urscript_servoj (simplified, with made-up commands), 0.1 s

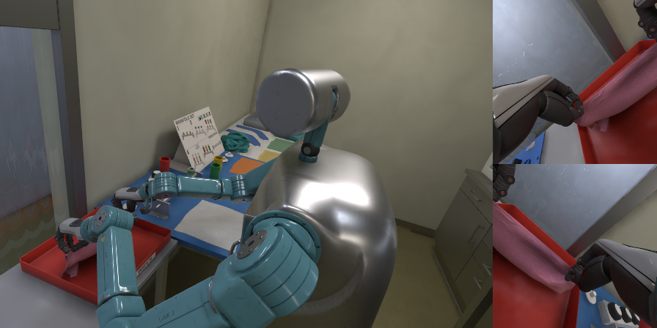R joints 42 21 -49 93 2 -69 52, 587 -124 93, 26 -1 -97, 97 -2 26, 0, tips 11 48 119, 20 39 121, 5 62 124. L joints 41 13 -46 92 -2 -72 47, 585 79 107, 26 -1 -97, -97 2 -26, 0, tips 19 -45 121, 24 -60 125, 4 -54 124. Torso joints 382. Base. Camera 47 558 724, 19 -89 -41, -94 -28 17
right: servoj([0.7250, 0.3649, -0.8533, 1.6310, 0.0281, -1.2031, 0.9084])
right: rq_move(255)
right: set_thumb([0.011, 0.048, 0.119])
right: set_index([0.020, 0.039, 0.121])
right: set_middle([0.005, 0.062, 0.124])
left: servoj([0.7098, 0.2238, -0.7960, 1.6076, -0.0312, -1.2490, 0.8184])
left: rq_move(255)
left: set_thumb([0.019, -0.045, 0.121])
left: set_index([0.024, -0.060, 0.125])
left: set_middle([0.004, -0.054, 0.124])
set_torso([0.382])
set_base([0.000, 0.000, 0.0000])

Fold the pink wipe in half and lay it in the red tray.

right: servoj([0.7291, 0.3658, -0.8508, 1.6383, 0.0331, -1.2124, 0.9046])
right: set_thumb([0.018, 0.063, 0.112])
right: set_index([0.018, 0.027, 0.114])
right: set_middle([0.005, 0.057, 0.121])
left: servoj([0.7139, 0.2240, -0.7934, 1.6146, -0.0270, -1.2584, 0.8146])
left: set_thumb([0.019, -0.067, 0.110])
left: set_index([0.020, -0.040, 0.117])
left: set_middle([0.005, -0.046, 0.120])
